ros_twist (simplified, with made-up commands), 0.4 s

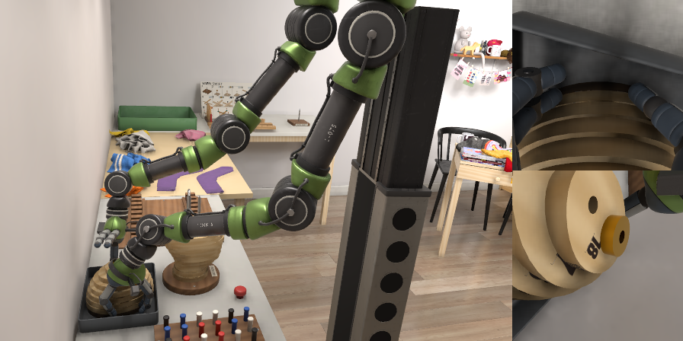R 622 7 101, 6 84 -53, 0 53 85, 126, tips 0 -108 122, 12 102 129, -12 102 129. L 562 81 25, 2 -9 -100, 96 30 -1, 54, tips 0 35 145, 12 -34 146, -12 -38 147. Base. Camera 414 1035 740, -15 -93 -33, -99 14 7

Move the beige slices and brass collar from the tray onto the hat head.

right_twist: {linear: {x: 0.000, y: -0.001, z: 0.026}, angular: {x: 0.00, y: 0.00, z: 0.00}}
right_gripper: {position: 0.126}
right_thumb: {thumb_x: 0.000, thumb_y: 0.011, thumb_z: 0.008}
right_index: {index_x: 0.000, index_y: 0.000, index_z: 0.000}
right_middle: {middle_x: 0.000, middle_y: 0.000, middle_z: 0.000}
left_twist: {linear: {x: 0.000, y: -0.001, z: 0.029}, angular: {x: 0.00, y: 0.00, z: 0.00}}
left_gripper: {position: 0.051}
left_thumb: {thumb_x: 0.000, thumb_y: 0.000, thumb_z: 0.000}
left_index: {index_x: 0.000, index_y: 0.000, index_z: 0.000}
left_middle: {middle_x: 0.000, middle_y: 0.011, middle_z: -0.002}
cmd_vel: {linear: {x: 0.000, y: 0.000}, angular: {z: 0.000}}
